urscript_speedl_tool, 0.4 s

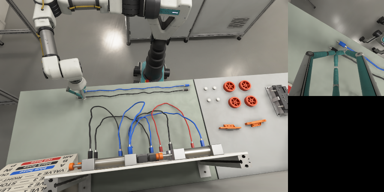R -315 867 346, -17 99 -2, 98 17 10, 3, tips 0 -10 197, 6 3 196, -7 4 196. Base. Camera 904, 6 93 37, 100 -6 0

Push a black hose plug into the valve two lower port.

speedl(in_tool([0.001, 0.004, 0.031, 0.00, 0.00, 0.00]), a=5)
rq_move(218)
set_thumb([0.000, -0.016, 0.005])
set_index([0.021, 0.013, 0.007])
set_middle([-0.022, 0.012, 0.008])
set_base([0.000, 0.000, 0.000])
